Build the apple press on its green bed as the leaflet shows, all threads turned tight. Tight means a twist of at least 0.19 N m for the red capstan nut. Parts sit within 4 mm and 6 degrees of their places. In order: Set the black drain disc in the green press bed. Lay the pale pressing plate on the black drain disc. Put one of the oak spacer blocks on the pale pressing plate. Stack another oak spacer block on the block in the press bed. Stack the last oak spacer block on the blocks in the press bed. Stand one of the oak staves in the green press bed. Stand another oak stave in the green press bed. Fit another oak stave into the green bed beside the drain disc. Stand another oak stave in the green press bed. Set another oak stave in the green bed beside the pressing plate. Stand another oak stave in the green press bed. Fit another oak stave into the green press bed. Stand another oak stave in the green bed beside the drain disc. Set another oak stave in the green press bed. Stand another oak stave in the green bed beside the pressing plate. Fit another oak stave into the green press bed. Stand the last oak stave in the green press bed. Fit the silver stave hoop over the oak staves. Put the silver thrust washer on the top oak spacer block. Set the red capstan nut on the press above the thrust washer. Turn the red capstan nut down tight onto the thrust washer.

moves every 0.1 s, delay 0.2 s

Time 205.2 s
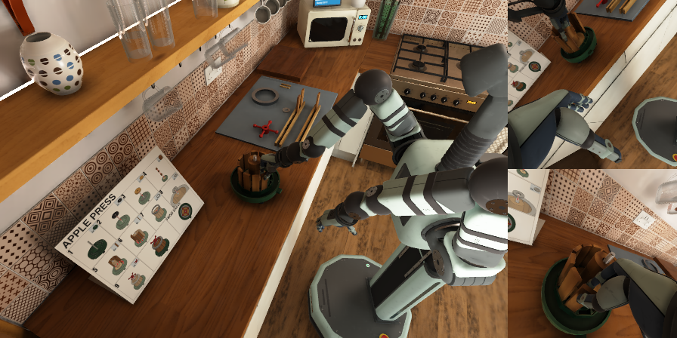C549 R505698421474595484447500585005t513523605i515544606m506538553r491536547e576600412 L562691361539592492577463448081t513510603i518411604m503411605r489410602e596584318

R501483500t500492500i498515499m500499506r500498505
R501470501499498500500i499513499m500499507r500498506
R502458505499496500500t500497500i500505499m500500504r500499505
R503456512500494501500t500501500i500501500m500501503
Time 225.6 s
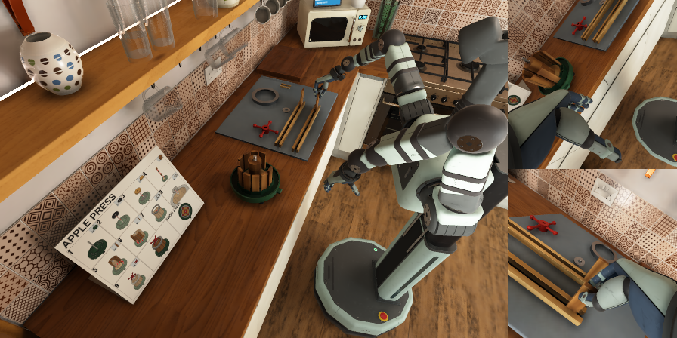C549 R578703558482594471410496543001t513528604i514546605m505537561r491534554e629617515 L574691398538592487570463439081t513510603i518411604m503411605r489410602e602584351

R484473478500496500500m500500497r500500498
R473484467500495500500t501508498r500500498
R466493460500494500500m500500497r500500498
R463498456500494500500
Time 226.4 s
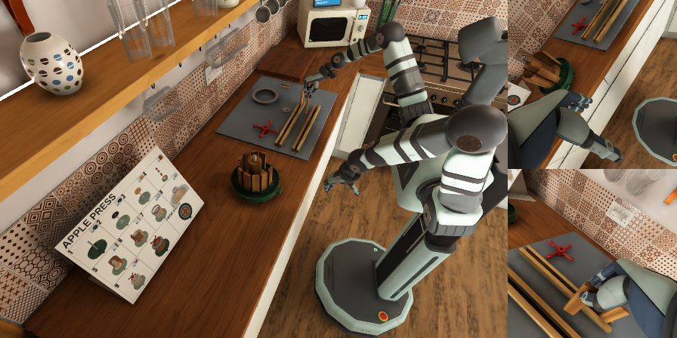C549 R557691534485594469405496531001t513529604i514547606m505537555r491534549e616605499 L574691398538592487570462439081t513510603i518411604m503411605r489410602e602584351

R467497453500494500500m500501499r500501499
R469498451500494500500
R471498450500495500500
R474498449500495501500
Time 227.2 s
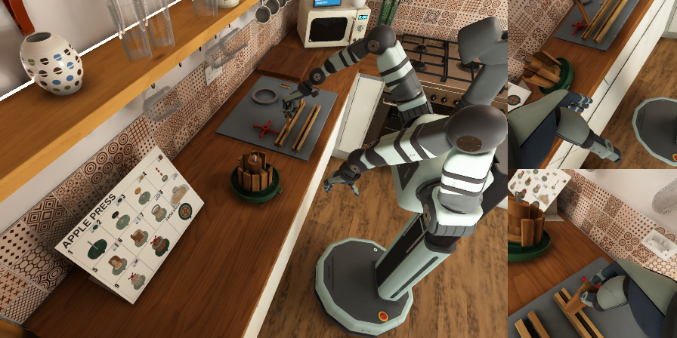C549 R531690494491594467401496515001t513529604i514547606m505538553r491536547e601600478 L574691398538592487570462439081t513510603i518411604m503411605r489410602e603584351

R484497444500495501500e488499466
R486497444500494501500
R486498444500494500500
R486498444500494500500
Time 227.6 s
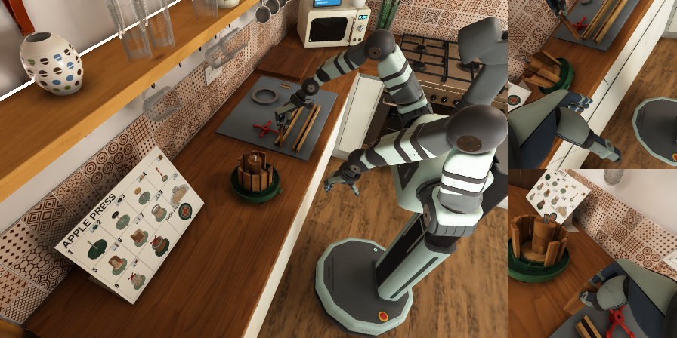C549 R524689472493594466400495507001t513529604i514547606m505538553r491536547e596599465 L574691398538592487570462439081t513510603i518411604m503411605r489410602e603584351

R487498445500495500500
R488499448500496501500
R490500453500497501500
R494501463500498500500e497503489
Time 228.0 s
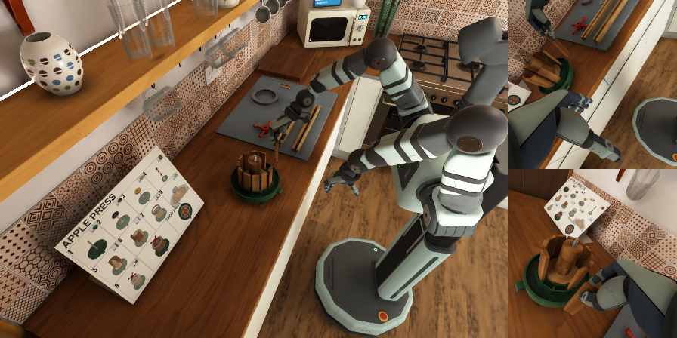C549 R518689449496594466400496499001t513529604i514547606m505538553r491536547e594600452 L574691398538592487570463439081t513510603i518411604m503411605r489410602e603584351

R497501475e499502496
R499500488e499501498
hold
hold
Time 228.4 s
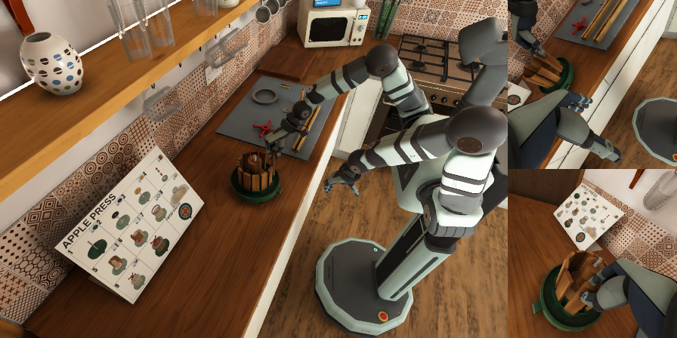C549 R515690435497594466400496497001t513529604i514547606m505538553r491536547e593601448 L574691398538592487570463439081t513510603i518411604m503411605r489410602e603584351

hold
hold
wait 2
R502500501
R502500502
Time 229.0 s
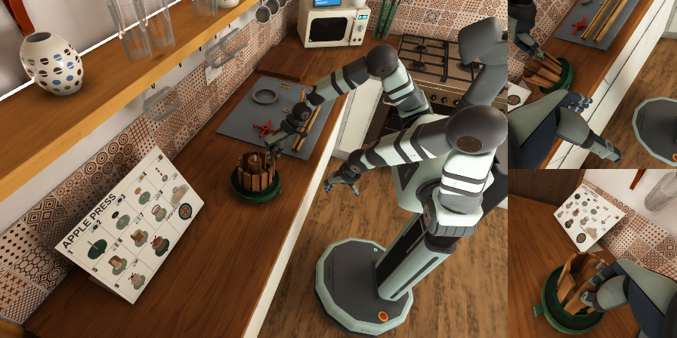C549 R515690434497594466400496497001t513529604i514547606m505538553r491536547e593601448 L574691398538592487570463439081t513510603i518411604m503411605r489410602e603584351

hold
hold
hold
R500499499501501500500t503508498
R499500497502502501500e500501498
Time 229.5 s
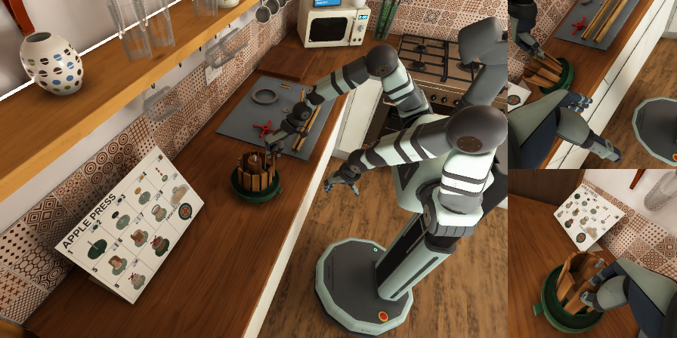C549 R515690435497594466400496497001t513529604i514547606m505538553r491536547e593601449 L574691398538592487570463439081t513510603i518411604m503411605r489410602e603584351

R498501495502503501500e500500498
R498501496502504501500e499501498
R498502497502504501500e499501498
R499504497502502501500
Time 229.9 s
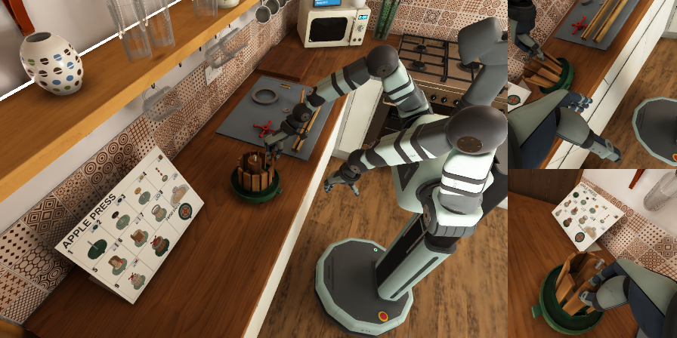C549 R514690434495595468400495500001t514528604i514547606m505538553r491536547e593601448 L574691398538592487570463439081t513510603i518411604m503411605r489410602e603584351

R500505498t500508498e497503504
R501505499501501500500e496503509
R501505501500501500500
R501505501
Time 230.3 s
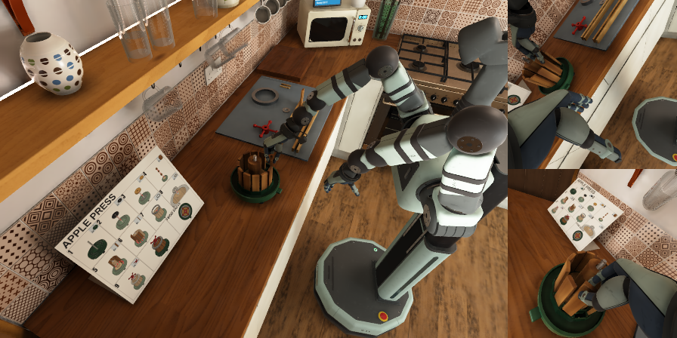C549 R513692433494595470400494502001t514528604i514547606m505538553r491536547e593601449 L574691398538592487570463439081t513510603i518411604m503411605r489410602e603584351

R501505500
R501505499
R502505500
R502505500
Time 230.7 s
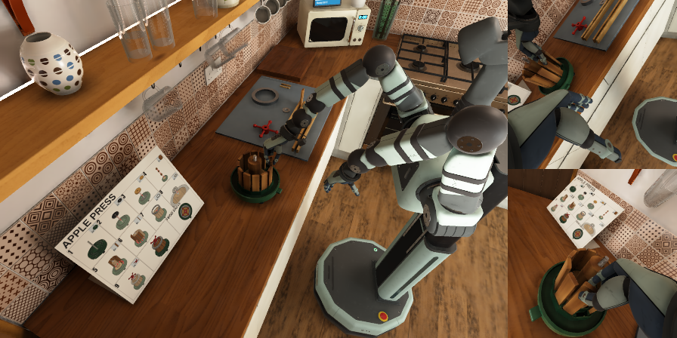C549 R513695433494595470400494503001t513529604i514547606m505538553r491536547e591602450 L574691398538592487570463439081t513510603i518411604m503411605r489410602e603584351

R501505500
R501505500
R501504500
hold
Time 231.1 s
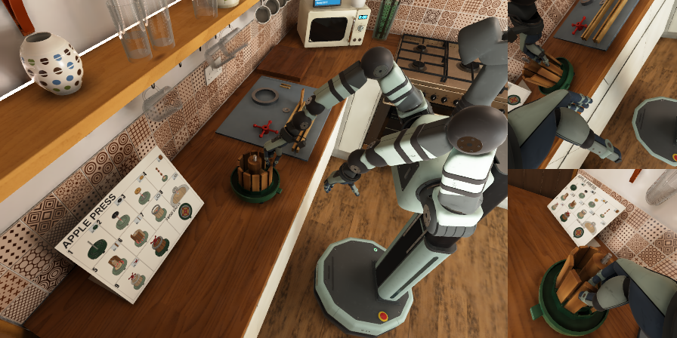C549 R513697433494595470400494503001t513529604i514547606m505538553r491536547e590604450 L574691398538592487570463439081t513510603i518411604m503411605r489410602e603584351

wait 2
Rt500504499i500496499
R501500500t501500500i500499500
Rt500499500i500501500
R501499500
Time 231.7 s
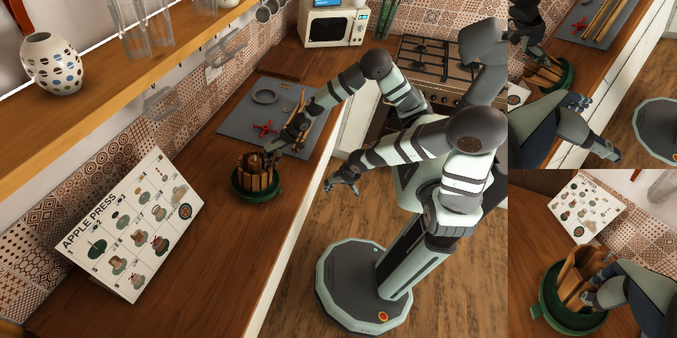C549 R513698433493595470400494503002t513528605i514547606m505538553r491536547e590604450 L574691398538592487570463439081t513510603i518411604m503411605r489410602e603584351

R501498500t500499500i500501500
R501497500t500499500i500501500
R501497500t500495500i499505500
R502494500t500492500i499510500m500500503r500499504
R502483500i499510500m500500504r500498505
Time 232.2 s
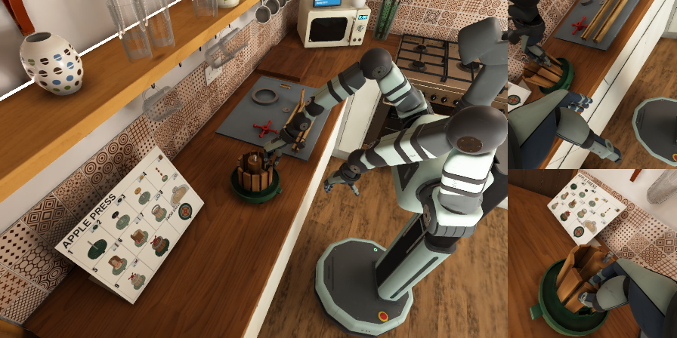C549 R513697433493595470400494503005t513526605i514549606m505538553r491536547e590604450 L574691398538592487570463439081t513510603i518411604m503411605r489410602e603584351

R503472504500501500500t500496500m500498505r500498506
R509477522500503500500t500499500m500499505r500499504
R515489541499504500500m500500503r500500503
R518497552499505500500m500501503
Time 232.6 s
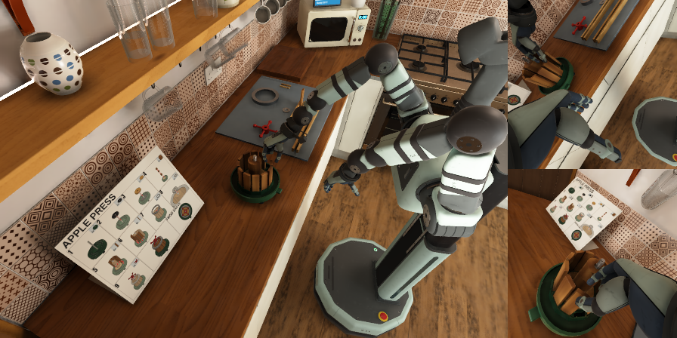C549 R514689436493595470400494505016t513519605i513559606m505536558r491534553e595599451 L574691398538592487570463439081t513510603i518411604m503411605r489410602e603584351

R518500555499505500500m500500502
R519501554500504500500m500500502
R519502553500504500500
R519501552500504500500m500500501
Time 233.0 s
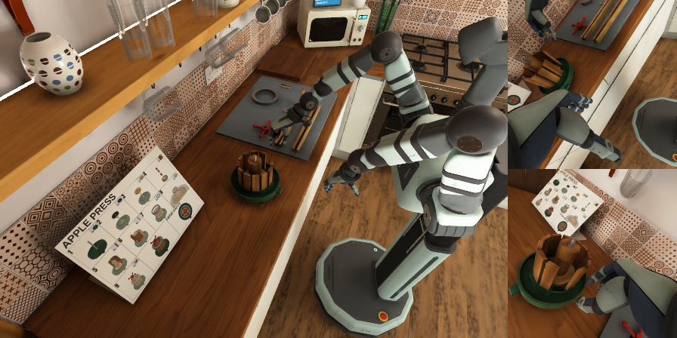C549 R521689459491595470401494512016t513519605i513559606m505537561r491534555e600596464 L574691398538592487570463439081t513510603i518411604m503411605r489410602e603584351

R519501552499505500500m500500501
R519501553499505500500
R519501553500504499500
R519500553500504500500
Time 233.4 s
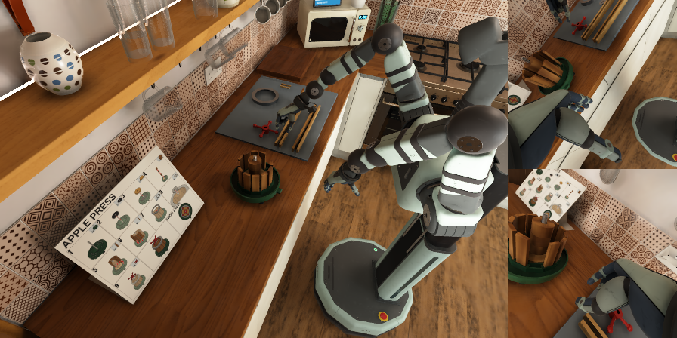C549 R529690481489595470402494519016t513519605i513559606m505537562r491534555e605597478 L574691398538592487570463439081t513510603i518411604m503411605r489410602e603584351

R519501552500505500500
R518501552499505500500
R518501552499504500500
R519500552500504500500
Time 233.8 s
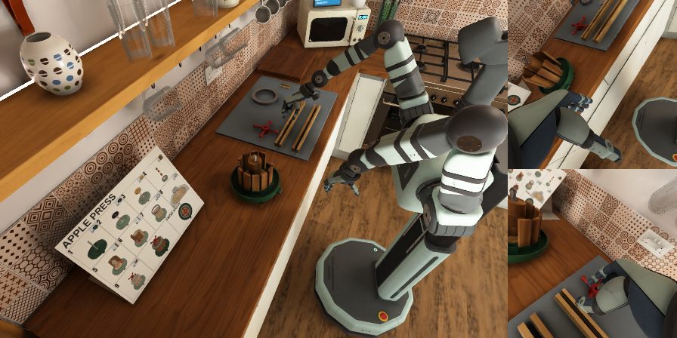C549 R537691503487594470403495525016t513519605i513559606m505537562r491534555e611599490 L574691398538592487570463439081t513510603i518411604m503411605r489410602e603584351

R519501552500504500500
R519501551500505500500
R519501551500505500500
R518500551500505500500
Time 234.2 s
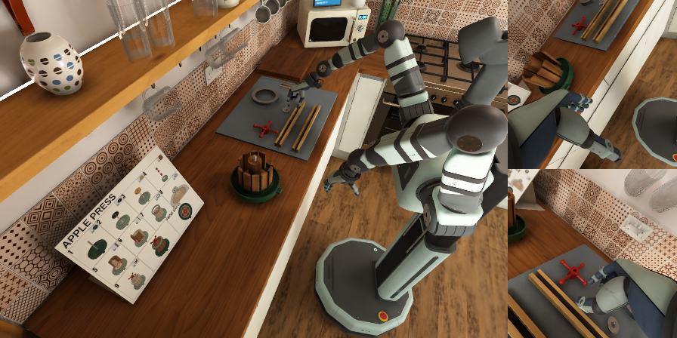C549 R544691525485594470405495531016t513519605i513559606m505537562r491534555e617604500 L574691398538592487570463439081t513510603i518411604m503411605r489410602e603584351

R518500552500504500500
R518501552500504499500
R518501551500504499500
R517502547500505500500
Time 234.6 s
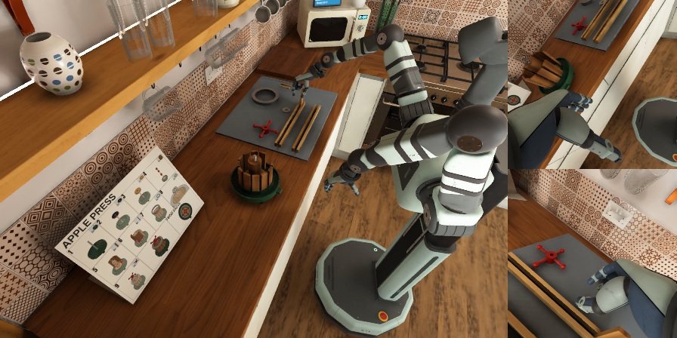C549 R551692548484594470407495537016t513519605i513559606m505537562r491534555e623613510 L574691398538592487570463439081t513510603i518411604m503411605r489410602e603584351

R516503542500504500500
R511507528500503500500
R506510515
R502507504
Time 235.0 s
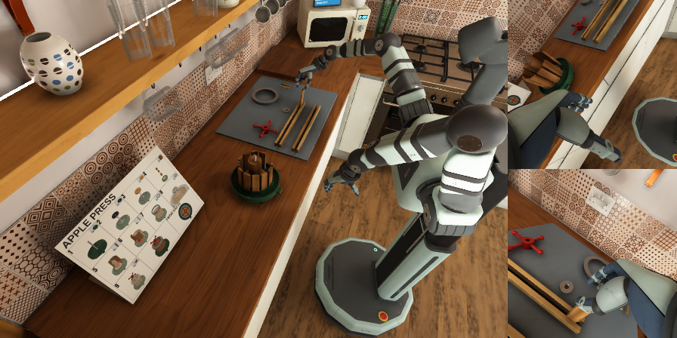C549 R558694565482594471409496542016t513519605i513559606m505537562r491534555e627623518 L574691398538592487570463439081t513510603i518411604m503411605r489410602e602584351

R501501500
hold
hold
hold
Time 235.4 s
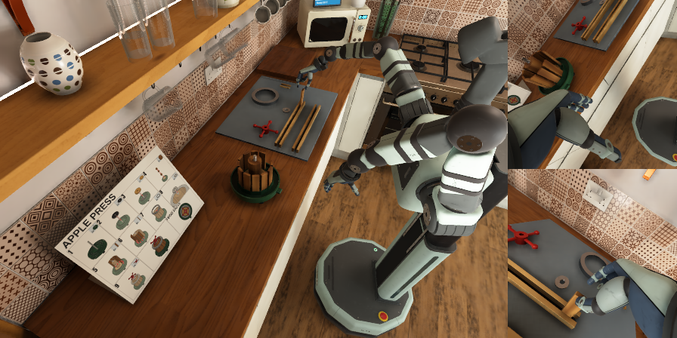C549 R558696567482594471409496542016t513519605i513559606m505537562r491534555e627626519 L574691398538592487570463439081t513510603i518411604m503411605r489410602e602584351

hold
hold
R501499498
R501499497
R501498496
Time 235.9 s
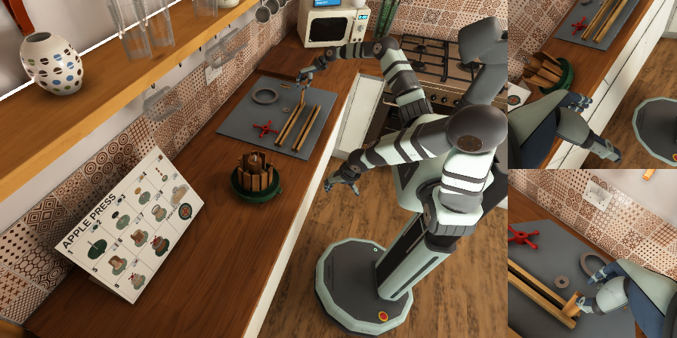C549 R558696567482594471410496542016t513519605i513559606m505537562r491534555e627626519 L574691398538592487570463439081t513510603i518411604m503411605r489410602e602584351

hold
hold
hold
R501508498t500503500i500495500
